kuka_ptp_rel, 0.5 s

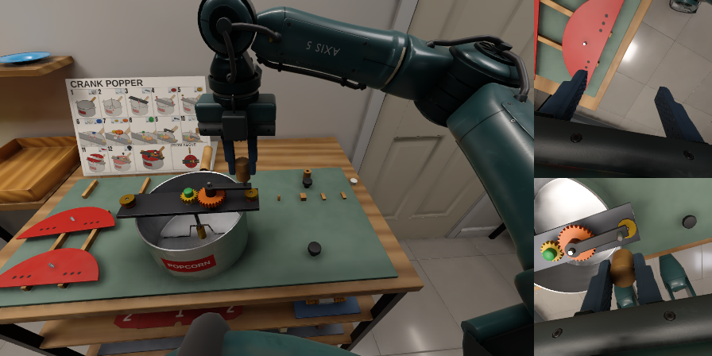R joints 102 22 -81 96 -76 102 90, 422 -47 1076, -1 0 -100, -23 -97 0, 24. L joints 138 77 -126 117 -76 95 -48, 364 360 1032, 0 -1 -100, -100 -8 0, 78. Torso joints 377. Base. Head -13 41. Camera 112 -19 1314, 74 -17 -65, -23 -97 0

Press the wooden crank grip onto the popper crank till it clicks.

R: PTP_REL {A1 -1.70, A2 1.68, A3 -0.07, A4 -0.91, A5 -2.22, A6 -2.45, A7 -3.03}
R: GRIP(0.1)
L: PTP_REL {A1 0.01, A2 0.08, A3 -0.01, A4 -0.01, A5 -0.03, A6 0.02, A7 -0.06}
